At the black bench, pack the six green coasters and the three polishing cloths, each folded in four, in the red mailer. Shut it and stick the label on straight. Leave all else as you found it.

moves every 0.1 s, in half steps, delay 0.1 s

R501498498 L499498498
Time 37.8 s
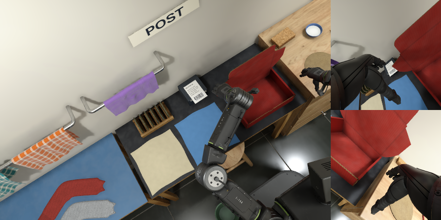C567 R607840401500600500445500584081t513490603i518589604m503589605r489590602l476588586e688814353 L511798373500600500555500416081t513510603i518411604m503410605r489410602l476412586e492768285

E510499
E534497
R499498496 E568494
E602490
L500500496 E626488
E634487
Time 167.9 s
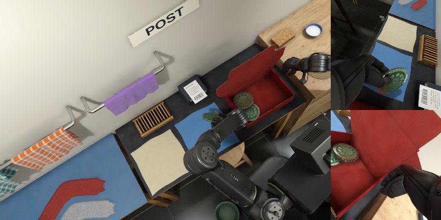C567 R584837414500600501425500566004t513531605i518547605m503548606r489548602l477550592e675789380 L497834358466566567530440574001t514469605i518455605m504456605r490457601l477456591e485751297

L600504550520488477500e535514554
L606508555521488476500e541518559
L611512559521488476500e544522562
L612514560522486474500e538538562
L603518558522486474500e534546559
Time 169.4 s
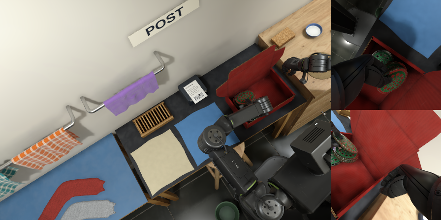C567 R584837414500600501425499566004t513531605i518547605m503548606r489548602l477550592e675790380 L536851386472552581484415550001t513469605i518455605m504456605r490457601l477456591e493781320

hold
hold
hold
L499502502500502503500
L497508503500504506500e500520503
Re497500500 L496510505499504507500t501484493l500499500e503528505
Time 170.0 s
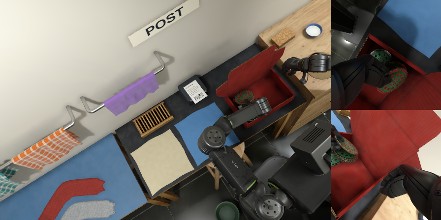C567 R584837414500600501425499566004t513531605i518547605m503548606r489548602l477550592e675790380 L535853387473552581485414549001t513469605i518455605m504456605r490457601l477456591e493784320

L496512505499504507500e500530503
Re500508500 L495512506499504507500e505526504
L496510505499504507500e506520505
Le505516504
L500502500500502503500
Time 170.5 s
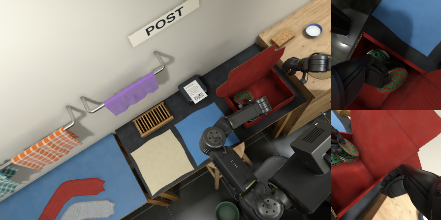C567 R584837414500600501425500566004t513531605i518547605m503548606r489548602l477550592e675789380 L534856388473551581491414551001t514468604i518454605m504456605r490457601l477456591e493789321

hold
L500500497
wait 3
Lt500492498i499504499m500503499
Lt499500500i500501500m500501500
Lt500501500i500499500m500499500r500499500l500499500
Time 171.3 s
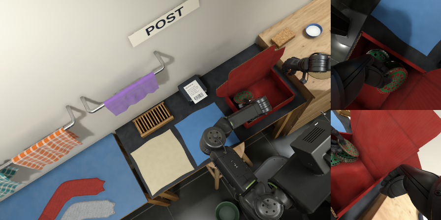C567 R584837414500600501425500566004t513531605i518547605m503548606r489548602l477550592e675789380 L534857389473551582492414551001t514469604i518454606m504456605r490457601l477456591e494790321

Lt500501500i500498500m500498500r500498500l500498500
Lt500501500i500497500m500497500r500497500l500497500
Lt500502500i500497500m500497500r500496500l500497500
Lt500503500i500495500m500494500r500493501l500494500
Ll500493501
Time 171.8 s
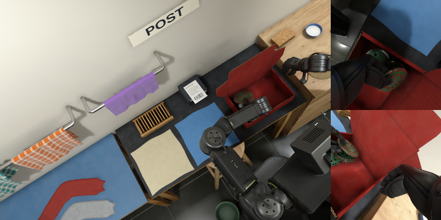C567 R584837414500600501425499566004t513531605i518547605m503548606r489548602l477550592e675789380 L534857389473551582492414551007t514472605i518451606m504452605r490454601l477453591e494790321

Lt499501500
Li499500500r499498500
Lt499504500i499497500m499496500r499495500l500495500
hold
Lr500497500
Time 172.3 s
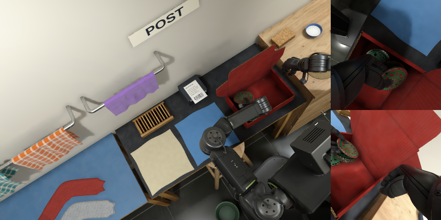C567 R584837414500600501425499566004t513531605i518547605m503548606r489548602l477550592e675789380 L534857389473551582492414551015t513474605i518446606m504446605r489446602l477445592e494790321

hold
hold
hold
L503492484
L511480462e494472495
Re500502500 L514476454e498456496
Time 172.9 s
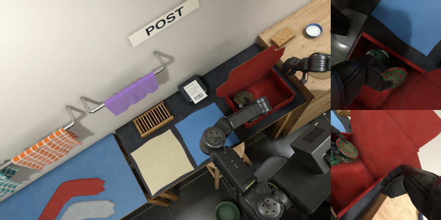C567 R584837414500600501425500566004t513531605i518547605m503548606r489548602l477550592e675789380 L535856388473551582492414551021t512477605i517444606m503443606r489443602l477441592e493790321

L512482465e501462498
hold
hold
hold
hold
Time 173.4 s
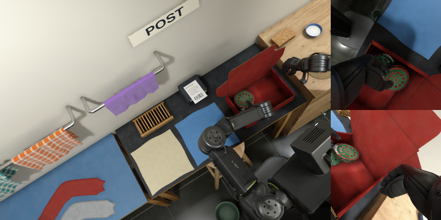C567 R585837414500600501425499566004t513531605i518547605m503548606r489548602l477550592e675789380 L537853382473551582492414551021t512477605i517444606m503443606r489443602l477441592e493784320

hold
hold
Rt500496501i500506502m500502501
Rt500484502i500520503m500513502r500507502l500503500
Rt500472501i500530501m500526502r500517503l499511501
Rt500468498i500531497m500535499r500530502l497524500
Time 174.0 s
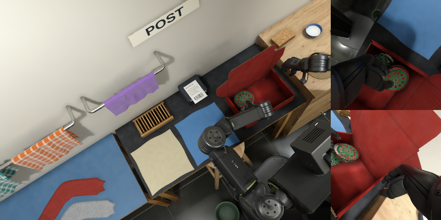C567 R584837414500600501425499566016t512525606i518556608m503552607r489550603l477551592e675789380 L536853382473551582492414551021t512477605i517444606m503443606r489443602l477441592e493784320

Rt501476497i500522496m500525498r500531499l499529496
Rt500485497i500511497l501520495
Ri500504499m500507499r500512497l501513495
Rt500496499m500504499l501507496
hold
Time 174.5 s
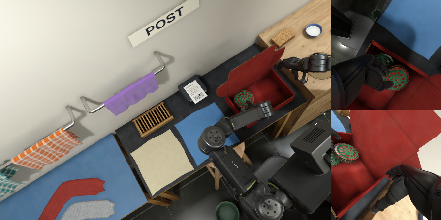C567 R584837414500600501425499566081t512490603i518589604m503588606r489588603l475585587e675789380 L536853382473551582492414551021t512477605i517444606m503443606r489443602l477441592e493784320

hold
R497500497t500505501i500498501m500497500r500498500l500499500 L497488495497502503500
Rt500507502i500499500m500499500r500494500l500499501 L497478492496506505500
R493502499t500511502i500496501m500498500r500494500 L495462488493508508500e505456497
R491502498t500506500i500496500m500495500r500497500l500496502 L495452485492510509500e510438495
R490504499t500509499i500491500m500490500r500494500l500491503 L493442483492512512500e514428493
